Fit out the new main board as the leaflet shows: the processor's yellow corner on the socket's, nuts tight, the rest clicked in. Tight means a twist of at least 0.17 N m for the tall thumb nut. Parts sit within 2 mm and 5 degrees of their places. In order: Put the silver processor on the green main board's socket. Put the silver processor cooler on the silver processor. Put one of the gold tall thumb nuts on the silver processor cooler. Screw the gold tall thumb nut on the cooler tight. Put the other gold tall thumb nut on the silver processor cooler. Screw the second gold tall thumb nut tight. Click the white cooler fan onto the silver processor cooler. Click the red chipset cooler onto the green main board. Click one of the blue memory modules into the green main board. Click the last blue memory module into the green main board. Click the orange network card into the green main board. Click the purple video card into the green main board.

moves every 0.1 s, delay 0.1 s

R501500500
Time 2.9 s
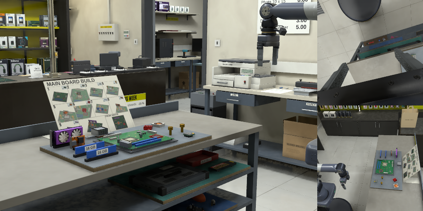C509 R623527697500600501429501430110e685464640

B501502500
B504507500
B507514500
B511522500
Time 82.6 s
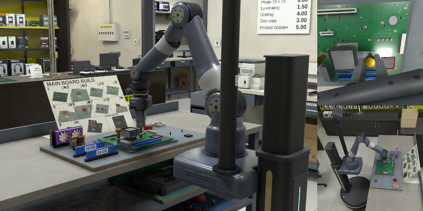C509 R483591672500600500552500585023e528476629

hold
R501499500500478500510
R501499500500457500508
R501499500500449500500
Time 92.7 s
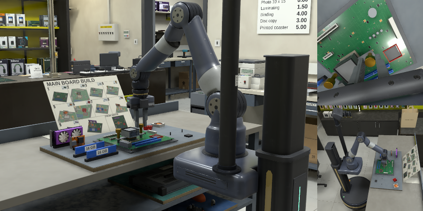C509 R482591672501600501585499553024e528476629

R501499499500522500500
R501499499500541500500
R501499499500550500494
R501499500500552500500
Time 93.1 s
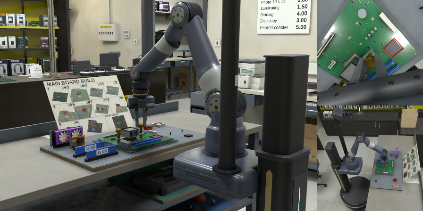C509 R482591672500600501599500516023e528476629

R501499500500551500500
R501499500500552500500
R501499500500552500500
R501499500500552500500
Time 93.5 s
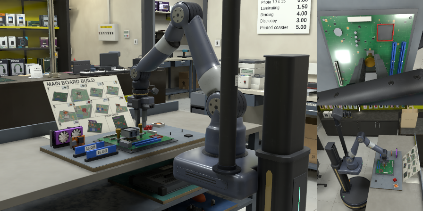C509 R482591672500600500582500442023e528476629

R501499500500551500500
R501499499500551500500
R501499499500551500500
R501499500500551500500
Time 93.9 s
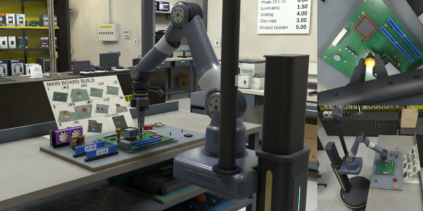C509 R482591672500600500517500402023e528476629

R501499500500551499500
R501499500500552499500
R501499500500552500500
R501499500500551500500
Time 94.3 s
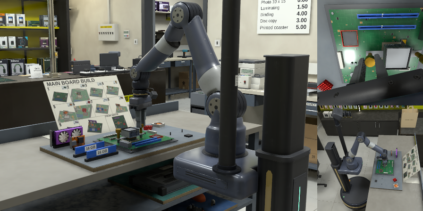C509 R482591672500600500443500418023e528476629

R501499500500551500500
R501499500500551500500
R501499500500552500500
R501499500500551500500
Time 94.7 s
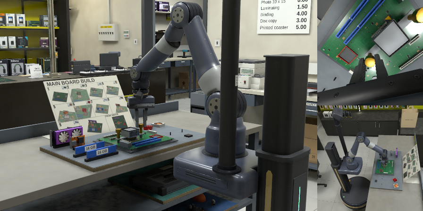C509 R482591672500600500402500481023e528476629

R501499500500551499500
R501499500500551499500
R501499500500551499500
R501499500500552499500
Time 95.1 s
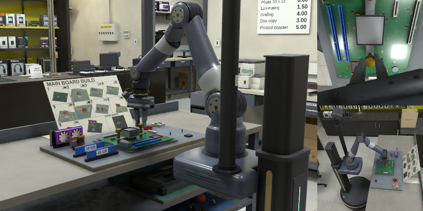C509 R482591672500600500423500563023e528476629

R501499500500551499500
R501499500500552499500
R501499500500551500500
R501499500500551500500
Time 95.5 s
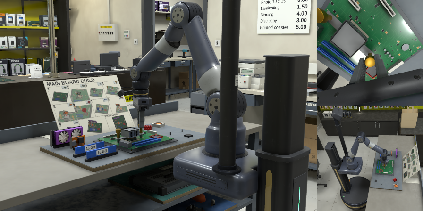C509 R482591672500600500480500598023e528476629

R501499500500552500500
R501499500500548500500
R501499500500530499500
hold
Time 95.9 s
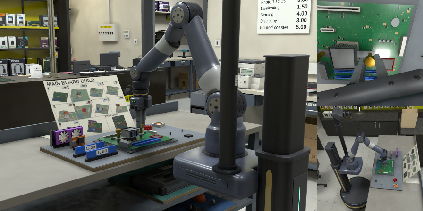C509 R482591672500600500549500587023e528476629

hold
R501499500500500500500
R501499500500496500510
R501499500500478500508
R501499500500459500500
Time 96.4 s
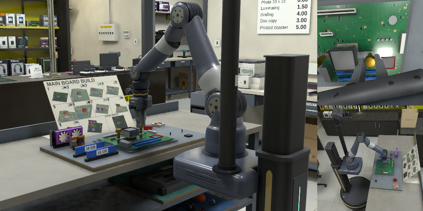C509 R482591672500600500550500586023e528476629

R501499500500451500500
R501499500500449500500
R501499500500448501500
R501499499500449501500
